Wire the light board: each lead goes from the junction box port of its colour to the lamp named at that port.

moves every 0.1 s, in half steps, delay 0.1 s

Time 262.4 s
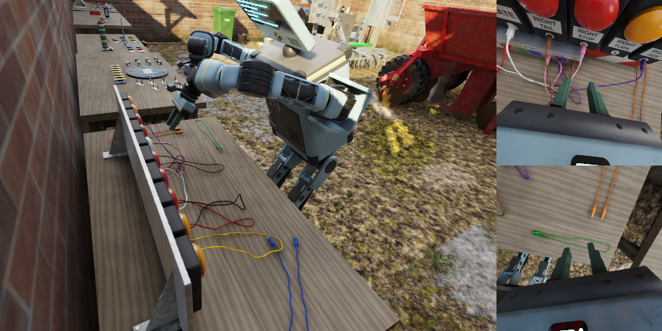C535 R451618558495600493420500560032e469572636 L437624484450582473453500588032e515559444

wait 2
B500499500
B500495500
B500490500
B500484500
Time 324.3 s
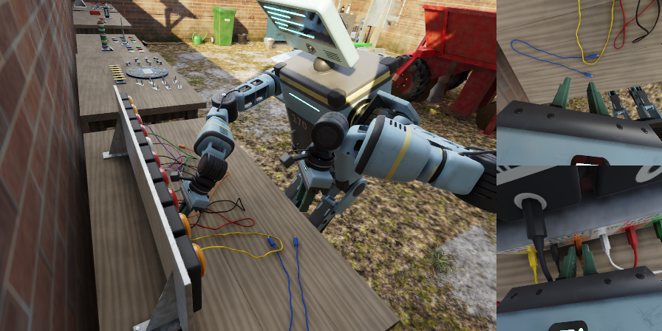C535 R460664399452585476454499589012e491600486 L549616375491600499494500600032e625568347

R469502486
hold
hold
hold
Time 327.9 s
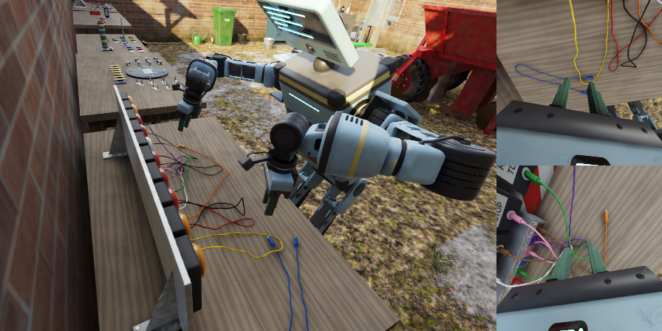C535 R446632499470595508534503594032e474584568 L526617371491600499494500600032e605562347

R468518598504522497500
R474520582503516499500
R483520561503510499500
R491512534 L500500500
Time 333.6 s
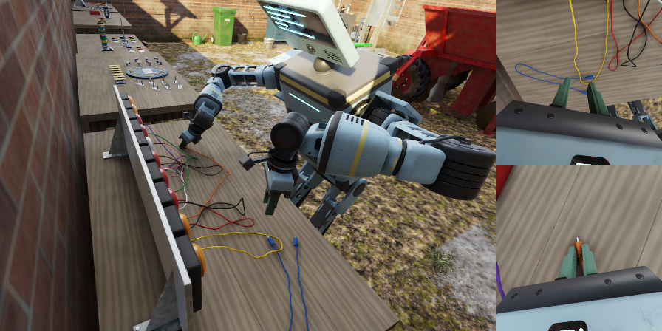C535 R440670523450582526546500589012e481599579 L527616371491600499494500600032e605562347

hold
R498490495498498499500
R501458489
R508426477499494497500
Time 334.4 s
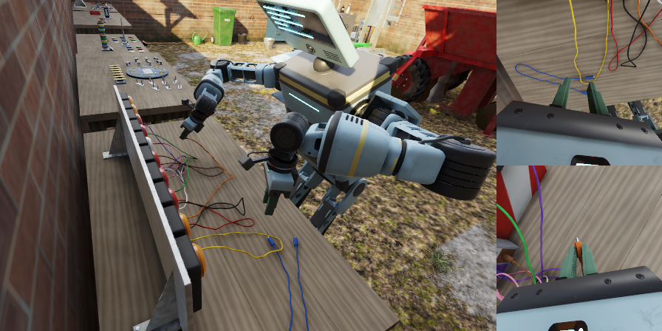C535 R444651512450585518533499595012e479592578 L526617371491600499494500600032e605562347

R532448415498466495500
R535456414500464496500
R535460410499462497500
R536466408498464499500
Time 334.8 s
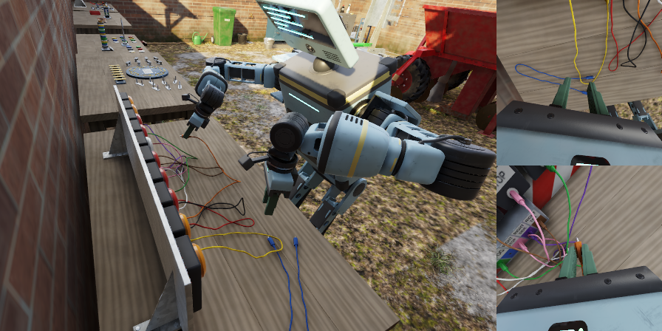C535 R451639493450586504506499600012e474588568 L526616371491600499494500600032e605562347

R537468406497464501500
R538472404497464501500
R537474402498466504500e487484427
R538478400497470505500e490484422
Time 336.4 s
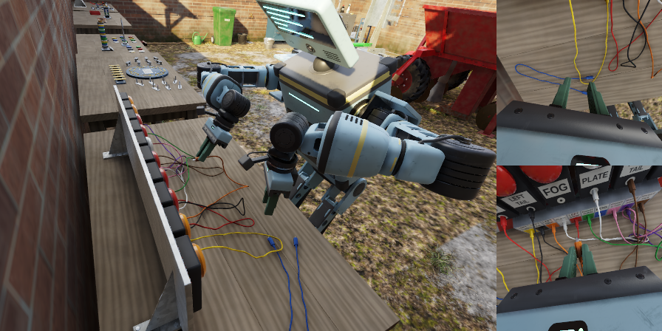C535 R473626434451583473453500588012e471582519 L526617371491600499494500600032e605562347

B500503500
B500506500
B500511500
B500515500
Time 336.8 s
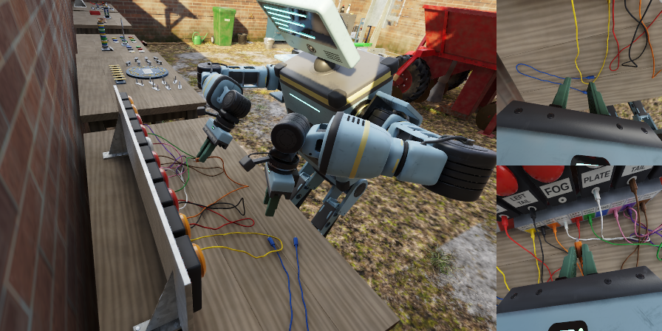C535 R474626433451583473453500588012e472582518 L527616370491600499494500600032e605562346

B500519499
B500523499
B500527500
B500530500
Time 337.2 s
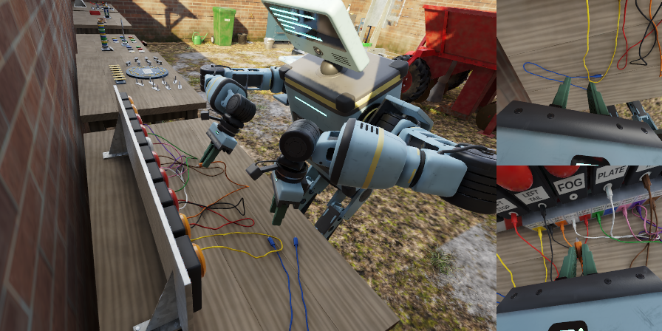C535 R478627425451583473453500588012e476582511 L531616362491600499495500600032e609562339

B500532500
B500534499
B499535499
B499536499
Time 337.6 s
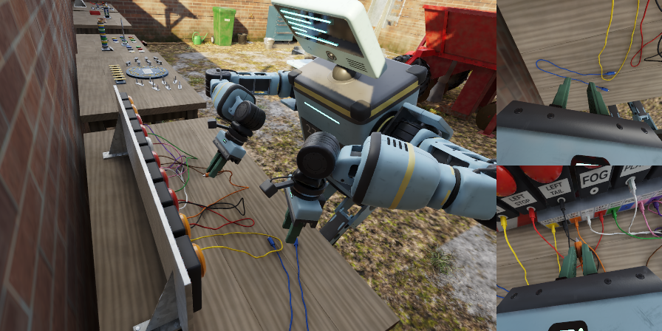C535 R485627412451583474453500588012e483582498 L538617349491600499495500600032e616562326

B500537500
B500537500
B500536500
B500534499
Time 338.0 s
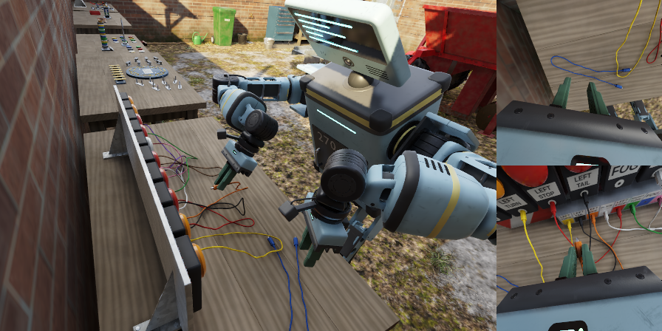C535 R493627397451583474453500588012e491582484 L546617334491600499495500600032e623562312

R500500500 B500532499
B500531500
B500528500
B500525499
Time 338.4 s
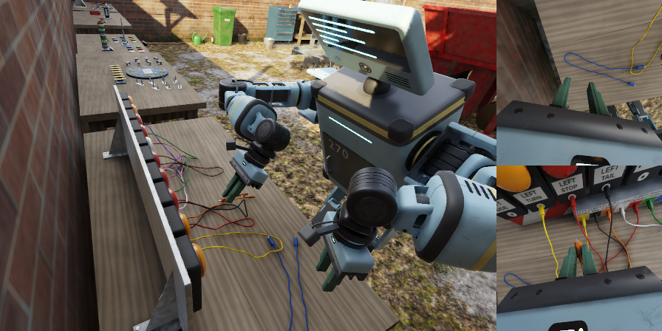C535 R500627385451583474453500588012e498582471 L553617322491600499495500600032e630562299

B500521499
B500517500
B500513500
B500509500
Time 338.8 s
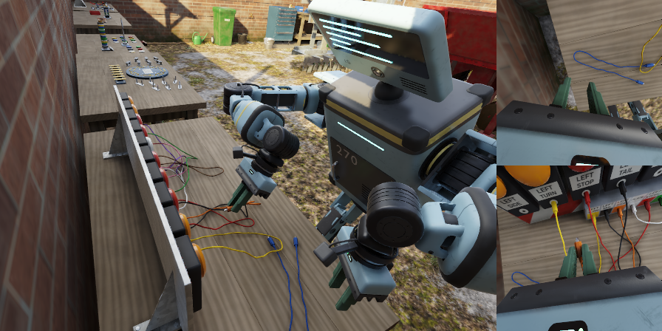C535 R504627377451583474453500588012e502582463 L557617314491600499495500600032e634562290

B500504500
hold
hold
hold
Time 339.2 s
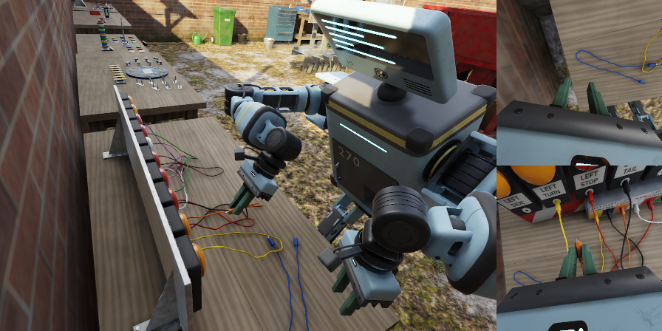C535 R505627376451583474453500588012e503582461 L557617313491600499495500600032e635562288

hold
R501502494
R505510473
R510520447
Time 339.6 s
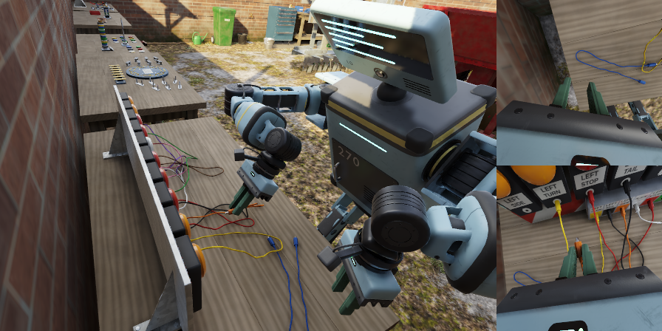C535 R505627375451583474453500588012e503582461 L557617313491600499495500600032e635562288

R510526421
R506528404
R496528396
R484528397
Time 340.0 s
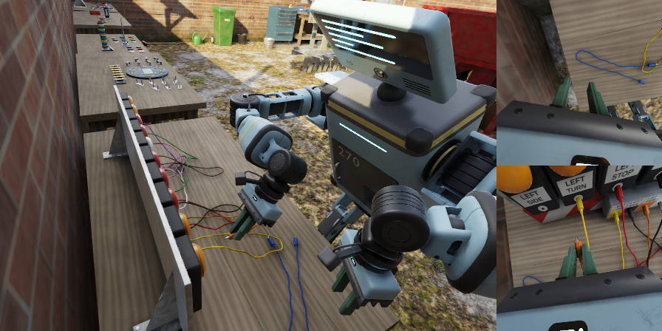C535 R506633356451583474454500589012e509585446 L557617313491600499495500600032e635562288

R474528405
R466528419500498500500
R462524439
R464518461
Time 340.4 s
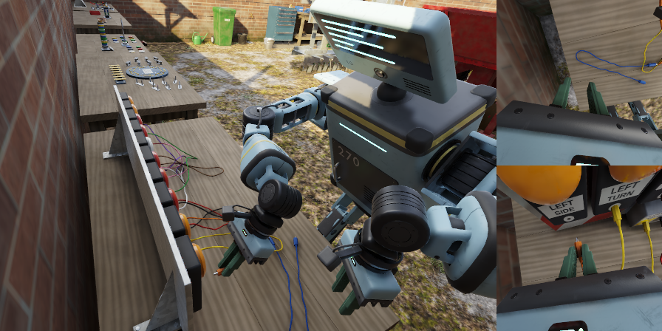C535 R499639337451583475453499588012e520588428 L557617313491600499495500600032e635562288

R478510482
hold
hold
hold
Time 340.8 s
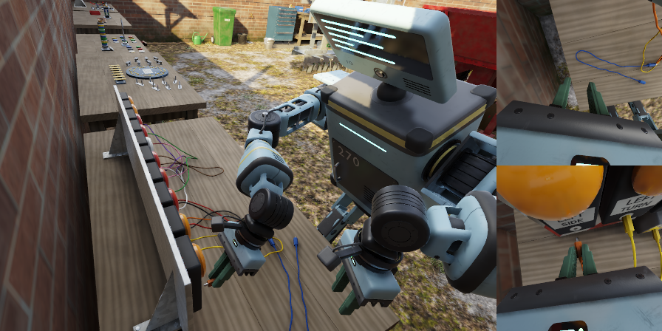C535 R496641333450583474453500588012e524589424 L557617313491600499495500600032e635562288

hold
R488500496497500501500
R480498491
R481498490
R487500491
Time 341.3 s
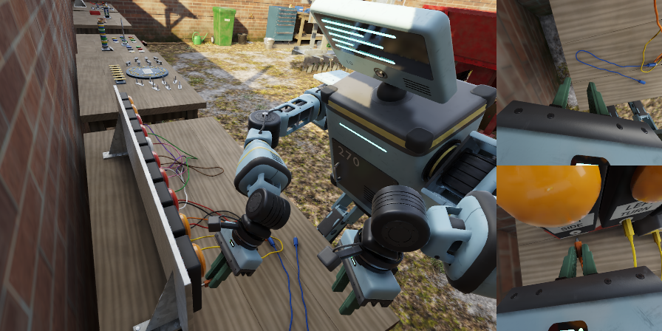C535 R493641333450582473453500588012e524589424 L557617313491600499495500600032e635562288

R489500492
R488500493
R484500492
R481500490
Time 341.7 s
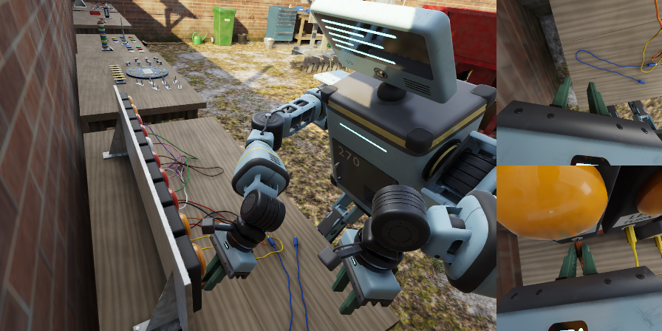C535 R491641331450583474453500588012e526589421 L557616313491600499495500600032e635562288

hold
hold
hold
R475500487
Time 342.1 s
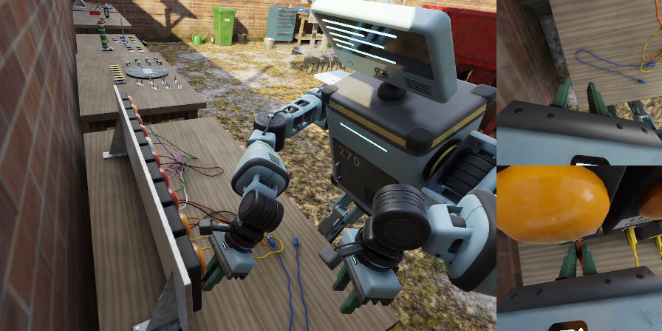C535 R490640331451583474453500588012e527589420 L558616313491600499495500600032e635562288

R469500481
R474500484
R478498486
R489498494
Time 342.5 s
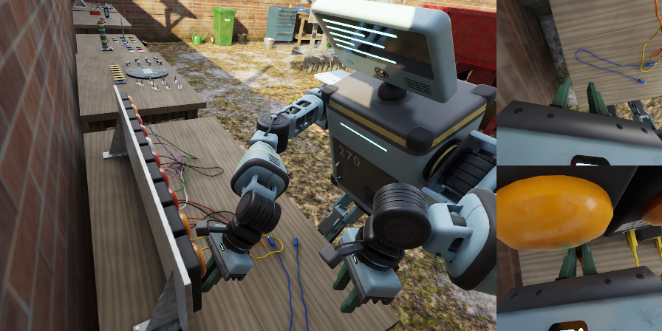C535 R489640330452584475453499588012e529589418 L558616313491600499495500600032e635562288

R502498501
R504498502
hold
hold
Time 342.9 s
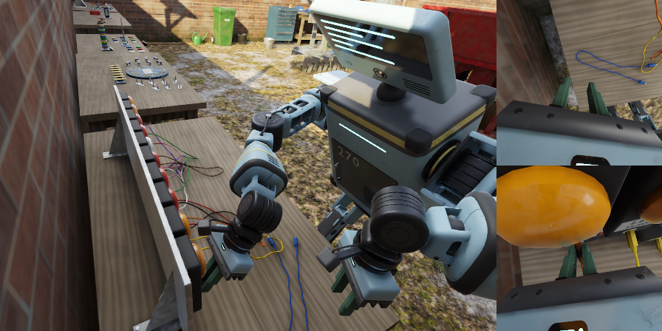C535 R489641330450582473453500588012e526589421 L557617312491600499495500600032e635562288

hold
R504498500500500500520
hold
R502498501
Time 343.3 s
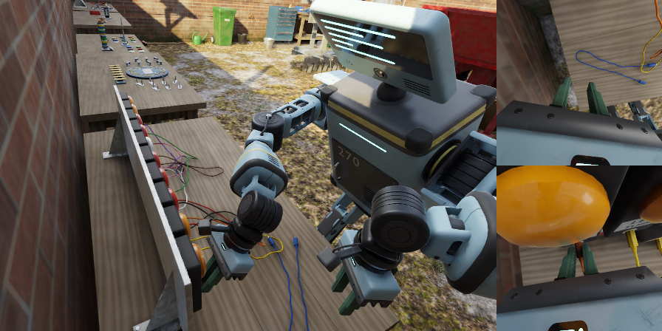C535 R490641330450582473453500588021e526589421 L557617313491600499495500600032e635562288

hold
R501496503
R519476512
R537452524
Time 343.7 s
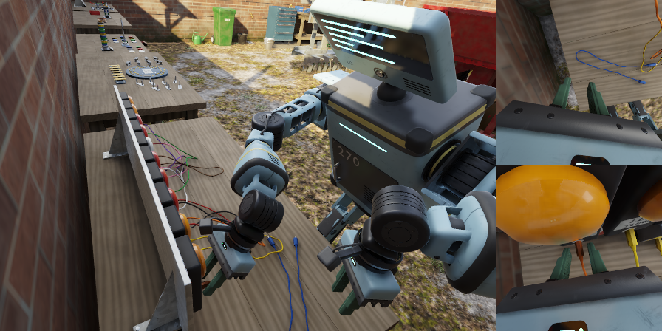C535 R490640331450582473453500588032e526589421 L557617313491600499495500600032e635562288

R554438540499508497500
R563436552498516492500e472472532
R566444560497528485500e477480531
R563458565497540480500e483488523
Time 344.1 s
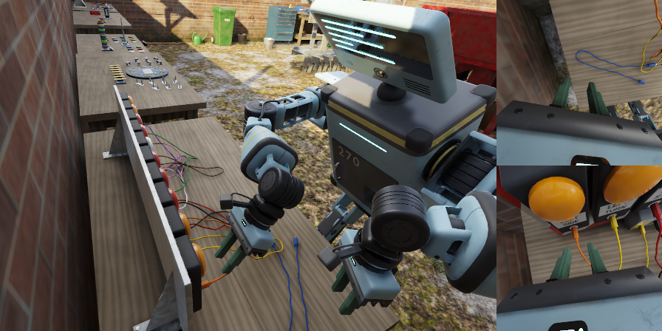C535 R501628339451583475458503591032e519583428 L557616313491600499495500600032e635562288

R558474565496546478500
R555486563496550478500
R549498562497554480500e492486511
R545508560499556481500e493464512
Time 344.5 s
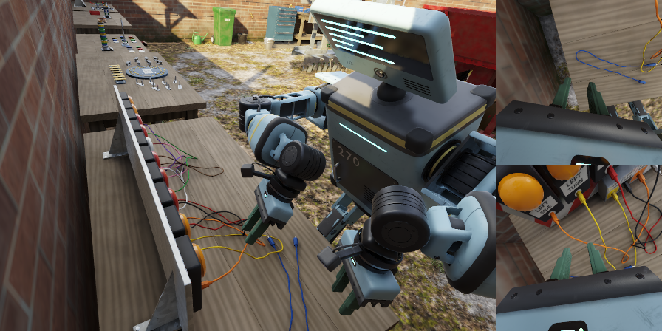C535 R515621353458590486491511599032e516581433 L557617313491600499495500600032e635562288

R544514557502556483500e496456512
R543522556501558485500e497456510
R538532556502558488500e497464510
R536536555506556489500e496490507
